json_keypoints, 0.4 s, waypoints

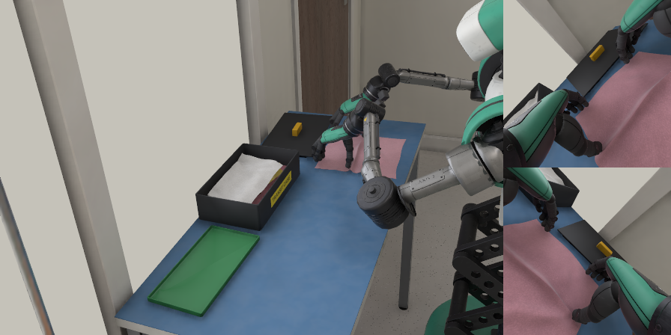R 536 -260 21, 6 2 -100, 96 26 6, 74, tips 14 2 125, 21 91 125, 4 91 125, -12 92 122, -27 90 109. L 534 -77 21, 7 -1 -100, -97 24 -7, 74, tips 15 -3 124, 21 -92 125, 4 -91 126, -13 -92 122, -27 -90 109. Base. Camera 112 1360 849, 38 -78 -49, -92 -39 -8
{"right": {"points": [529.0, -262.2, 140.6, 490.8, -271.8, 17.9, 581.5, -247.6, 23.8], "thumb": [14.3, 2.3, 124.6], "index": [20.6, 91.4, 125.4], "middle": [3.7, 91.3, 125.2], "ring": [-12.5, 91.7, 122.0], "little": [-26.8, 90.2, 108.8]}, "left": {"points": [525.8, -75.8, 140.5, 488.8, -65.7, 17.5, 579.7, -88.4, 24.1], "thumb": [15.0, -2.5, 124.2], "index": [21.1, -91.7, 125.3], "middle": [4.4, -91.2, 125.6], "ring": [-12.6, -92.3, 121.6], "little": [-26.8, -89.8, 108.9]}, "base": [0.0, 0.0, 0.000]}

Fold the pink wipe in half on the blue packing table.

{"right": {"points": [528.8, -261.9, 136.7, 490.2, -271.5, 13.9, 582.0, -247.1, 19.9], "thumb": [16.3, 1.4, 124.5], "index": [20.6, 91.6, 125.4], "middle": [3.7, 91.4, 125.2], "ring": [-12.5, 91.9, 122.0], "little": [-27.6, 93.6, 107.4]}, "left": {"points": [526.1, -75.8, 137.6, 488.7, -65.7, 14.5, 580.6, -88.7, 21.3], "thumb": [15.1, -2.1, 124.2], "index": [21.1, -91.8, 125.3], "middle": [4.4, -91.4, 125.6], "ring": [-12.5, -92.0, 121.6], "little": [-27.6, -93.3, 107.1]}, "base": [0.0, -0.1, 0.000]}
